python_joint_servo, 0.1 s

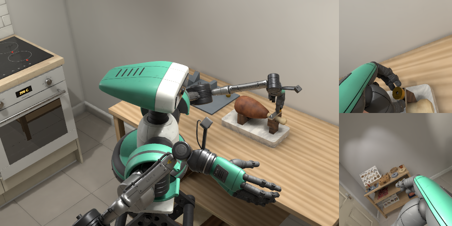R joints 89 123 -33 138 82 -65 119, 347 -399 534, 88 28 -38, 34 -94 8, 96, tips 15 -12 123, 21 106 124, 4 106 125, -13 107 122, -28 104 102. L joints 46 56 -27 92 26 -104 78, 521 486 154, 1 0 -100, -31 -95 -1, 27, tips 15 -26 124, 24 -68 126, 6 -67 125, -10 -40 66, -22 -39 59. Torso joints 305. Base. Camera 213 -1267 1325, -10 82 -56, 100 7 -6
right.servo_j([1.552, 2.146, -0.578, 2.407, 1.423, -1.141, 2.082])
right.gripper.move(0.096)
right.move_thumb(0.015, -0.012, 0.123)
right.move_index(0.021, 0.106, 0.124)
right.move_middle(0.004, 0.106, 0.125)
right.move_ring(-0.013, 0.107, 0.122)
right.move_little(-0.028, 0.104, 0.102)
left.servo_j([0.795, 0.980, -0.470, 1.598, 0.451, -1.818, 1.355])
left.gripper.move(0.027)
left.move_thumb(0.015, -0.026, 0.124)
left.move_index(0.024, -0.068, 0.126)
left.move_middle(0.006, -0.067, 0.125)
left.move_ring(-0.010, -0.040, 0.066)
left.move_little(-0.022, -0.039, 0.059)
torso.move(0.305)
base.move(0.000, 0.000, 0.000)

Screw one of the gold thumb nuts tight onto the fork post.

left.servo_j([0.797, 0.976, -0.471, 1.594, 0.446, -1.823, 1.362])
left.gripper.move(0.018)
left.move_thumb(0.015, -0.030, 0.124)
left.move_index(0.024, -0.063, 0.126)
left.move_middle(0.006, -0.064, 0.125)
left.move_little(-0.021, -0.039, 0.059)
